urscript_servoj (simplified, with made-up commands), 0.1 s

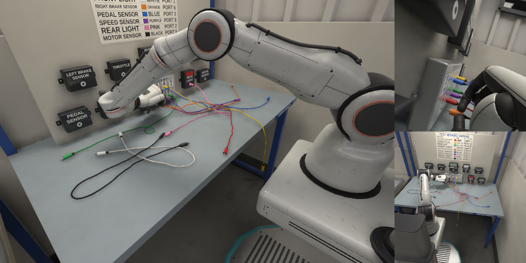R joints -19 62 65 -105 97 117, 822 -13 49, 39 -51 -77, -3 -84 54, 0, tips 26 52 154, 27 79 157, 9 64 89, -14 62 79, -31 60 71. Torso joints 488. Base. Camera 85 503 422, 57 -64 -52, -76 -65 -2
servoj([-0.3338, 1.0848, 1.1295, -1.8325, 1.6937, 2.0450])
rq_move(255)
set_thumb([0.026, 0.052, 0.154])
set_index([0.027, 0.079, 0.157])
set_middle([0.009, 0.064, 0.089])
set_ring([-0.014, 0.062, 0.079])
set_little([-0.031, 0.060, 0.071])
set_torso([0.488])
set_base([0.000, 0.000, 0.0000])

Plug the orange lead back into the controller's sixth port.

servoj([-0.3318, 1.1367, 1.0187, -1.8157, 1.7575, 1.9441])
set_thumb([0.027, 0.061, 0.150])
set_index([0.028, 0.072, 0.152])
set_ring([-0.015, 0.062, 0.079])
set_little([-0.030, 0.059, 0.072])
set_base([0.000, 0.000, 0.0002])
